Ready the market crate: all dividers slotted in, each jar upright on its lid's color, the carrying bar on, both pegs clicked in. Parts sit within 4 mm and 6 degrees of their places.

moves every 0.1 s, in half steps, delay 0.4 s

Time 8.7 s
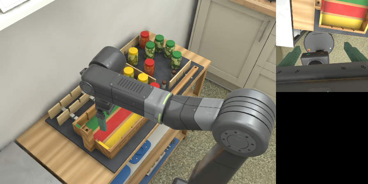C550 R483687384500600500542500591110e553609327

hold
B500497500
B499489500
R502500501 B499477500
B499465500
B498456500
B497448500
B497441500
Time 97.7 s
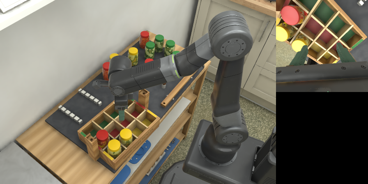C550 R487725422500600499493501600072e560614400

R475504609
R474504606
R474504606
R474506606
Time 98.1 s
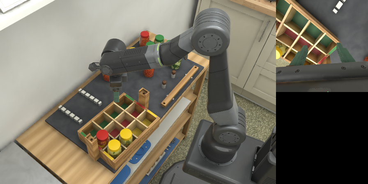C550 R482726442500600499493501600072e553617406

R475504605
R475504605
R476504603
R480504589
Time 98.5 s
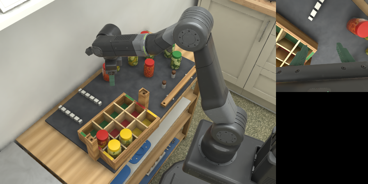C550 R476727466500600499493501600072e543623417

R484502568
R492500535
hold
hold
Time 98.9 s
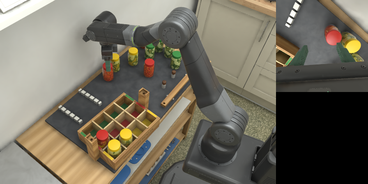C550 R470728488500600499493501600072e535632430

hold
hold
R499498497
hold
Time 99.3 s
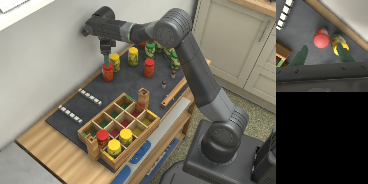C550 R469728495500600499493501600072e532637435

hold
R502498497
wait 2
R501528498500500500492
R501556498
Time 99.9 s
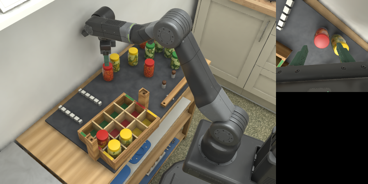C550 R468728495500600500493500600072e532637435

R501560498
R503546499
R503524499502500501500
hold
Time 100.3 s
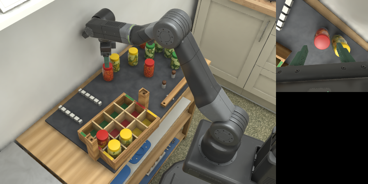C550 R468734494500600499493501600069e530638436

hold
R501498498500500500460
R501498498500500500460
R501498498500500500460
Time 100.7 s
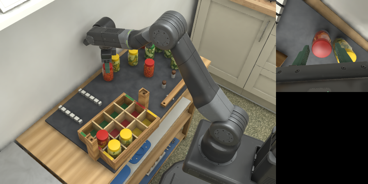C550 R469741494500600500493500600064e528640437

hold
R501498498500500500460
R501498498500500500490
R501498498500500500490
R501498498500500500490
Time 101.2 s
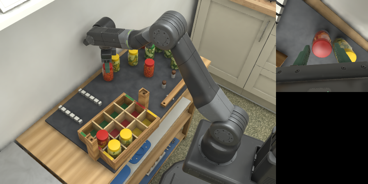C550 R469741494500600500493500600050e528640437

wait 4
R501476498
R501450498
R502418497
R503400488
R507412458
R512438423
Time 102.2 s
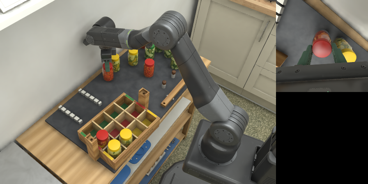C550 R468740494501600500493500600047e529640437

R514466401
R515484392
R516494390
R518494391
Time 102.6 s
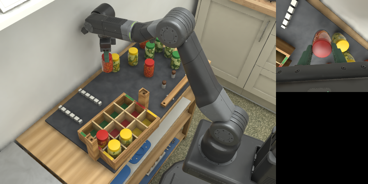C550 R469722491500600500493500600047e534633432

R518492391
R518492391
R518492391
R515494392
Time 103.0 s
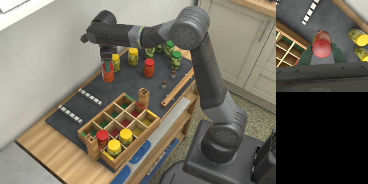C550 R472718468500600500493500600047e543624419

R515494392
R518494391
R518494391
R517498396499500502500
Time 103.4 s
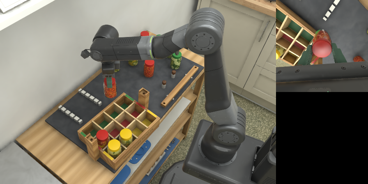C550 R476717445500600500493500600047e551618408

R514504412
R512508435
R508506465
hold
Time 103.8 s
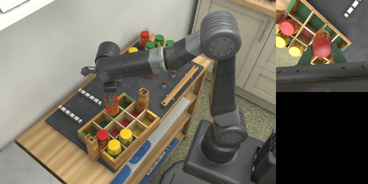C550 R479716421500600500493500600047e558615399

R502498501
hold
hold
hold
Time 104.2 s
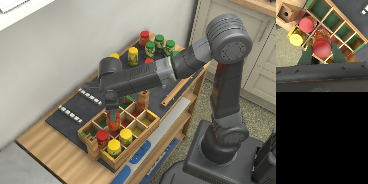C550 R481718407500600500493500600047e561614395

hold
hold
R502496504
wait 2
R503498499
hold
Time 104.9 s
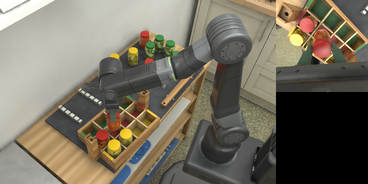C550 R481718407500600500493500600047e561614395

R503512499
R503536499
R503558499
R502570501
R502568501
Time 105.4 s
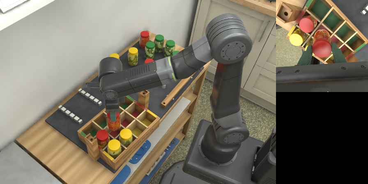C550 R481718407500600500493500600047e561614395

R503556499
R503534499
R503514499
R503504502500500500512
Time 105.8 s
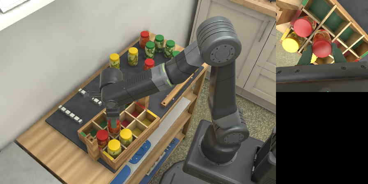C550 R482732407500600500493500600047e555616395

hold
hold
hold
hold
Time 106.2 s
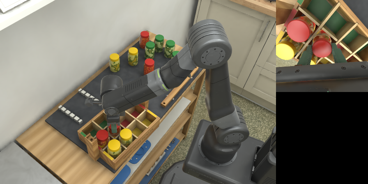C550 R481738407500600500493500600047e550618394

hold
hold
hold
R503462499
R503426502500500500513
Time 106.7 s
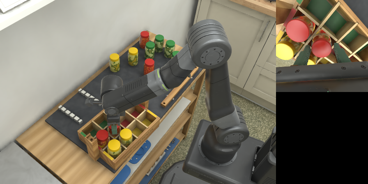C550 R482739407500600500493500600059e549618395

R509406515
R517408534
R526426561
R534454582
R538482594
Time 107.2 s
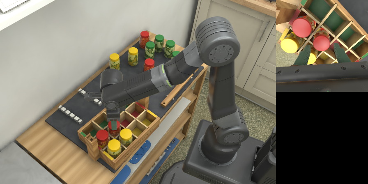C550 R482729408500600500493500600059e555616395

R541500598
R542512599
R542516599
R541518601
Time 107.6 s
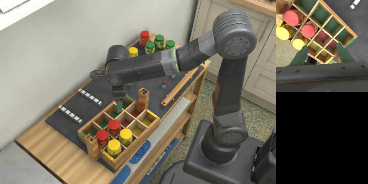C550 R488715422500600500493500600072e565613398

R541520601
R542520599
R542518599
R542518599
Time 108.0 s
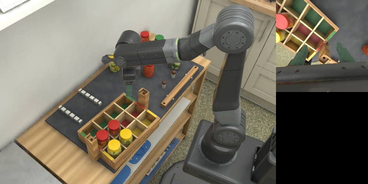C550 R496717443500600499493501600072e567612404

R542518599
R542520599
R540518600
R541518598
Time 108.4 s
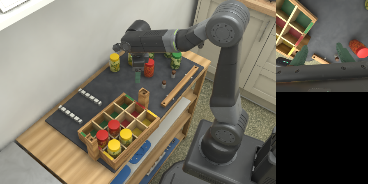C550 R505721465500600499493501600072e565614412

R540518595
R535516580
R526510561
R515504533
